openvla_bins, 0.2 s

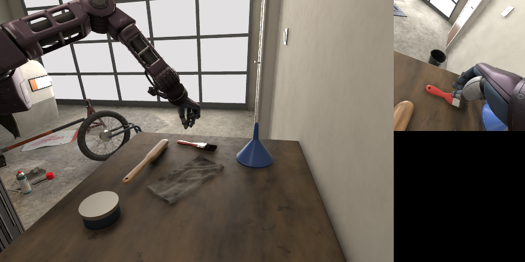R -33 -23 800, 4 92 39, 61 -33 72, 5, tips 12 30 105, 21 48 106, 6 48 106, -9 34 55, -18 33 50. Camera 381, -4 -92 -40

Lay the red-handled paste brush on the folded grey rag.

134 142 137 127 107 118 104 128 124 128 126 133 128 127 132 128 128 128 128 128 128 128
